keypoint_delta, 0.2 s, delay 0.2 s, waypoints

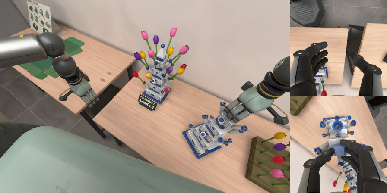R 360 454 228, -4 100 0, -92 -3 -38, 24, tips 0 -19 145, 23 12 145, 0 22 148, -23 13 145. L -297 552 362, 0 100 1, -81 -1 59, 55, tips 0 38 145, 23 -36 147, 0 -36 147, -23 -36 147. Base. Head 19 55. Camera 828, 0 82 57, 100 0 0

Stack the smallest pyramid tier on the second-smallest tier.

R499514500488500494514501505t500510497i500501500m500482494r500500500 L500500500496500502504500497t500500500i500500500m500500500r500500500 B500500500
